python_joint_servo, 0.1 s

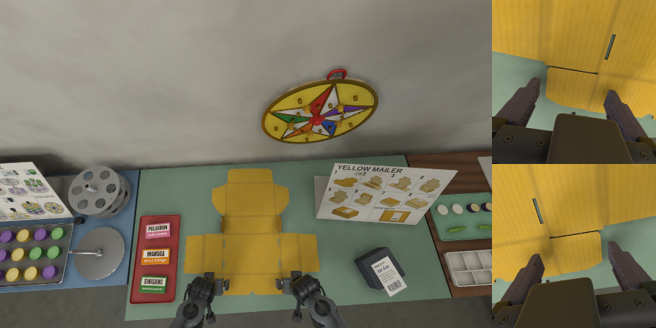R joints -32 15 -26 89 0 -53 29, 124 -172 27, 0 4 -100, 2 -100 -4, 94. L joints -33 7 -28 87 12 -53 18, 119 123 27, 0 -3 -100, 1 -100 3, 94. Torso joints 704. Base. Head 0 69. Camera 216 0 1031, 36 0 -93, 0 -100 0
right.servo_j([-0.560, 0.270, -0.457, 1.561, 0.000, -0.926, 0.509])
right.gripper.move(0.094)
left.servo_j([-0.567, 0.128, -0.485, 1.522, 0.212, -0.933, 0.318])
left.gripper.move(0.094)
torso.move(0.704)
base.move(0.000, 0.000, 0.000)
head.move(0.001, 1.199)

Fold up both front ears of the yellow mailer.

right.servo_j([-0.545, 0.262, -0.461, 1.523, 0.002, -0.904, 0.506])
left.servo_j([-0.554, 0.118, -0.481, 1.485, 0.203, -0.911, 0.321])
head.move(0.004, 1.198)
